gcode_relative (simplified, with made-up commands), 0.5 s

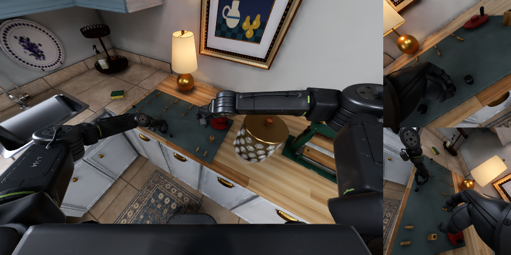R 494 -61 219, -1 0 -100, 88 47 0, 34, tips 13 16 104, 20 63 105, 5 63 105, -8 34 56, -17 33 50. L 588 160 31, -11 -17 -98, -85 53 0, 10, tips 12 -28 104, 20 -52 106, 5 -49 105, -8 -35 47, -18 -35 43. Base. Head 0 52. Camera 116 -14 661, 62 1 -78, 0 -100 -1

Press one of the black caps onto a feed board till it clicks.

T1 G91 G1 X30.6 Y80.8 Z-69.3 A-0.2 B0.0 C0.0 S33.4
T2 G91 G1 X-0.8 Y-4.8 Z92.6 A0.7 B-0.3 C-0.4 S0.0
